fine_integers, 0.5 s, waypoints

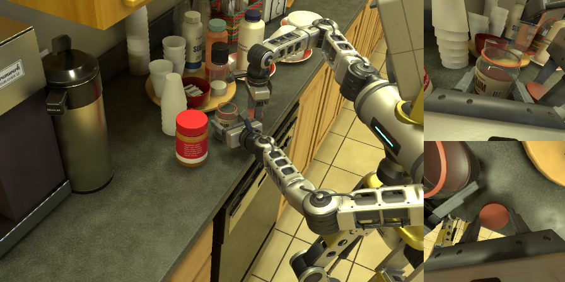R 275 -403 40, 0 0 -100, -8 -100 0, 59. L 381 -378 52, 25 -95 -17, -97 -26 0, 70. Camera 772 701 934, -24 -73 -64, -96 28 3
27502,-40347,3996,31384,-1269,-45,5947,38060,-37829,5204,15408,-11888,12950,6953

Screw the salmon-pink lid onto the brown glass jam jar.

29562,-39731,15129,31226,-3430,72,4952,38083,-37820,5210,15410,-11890,12950,5947
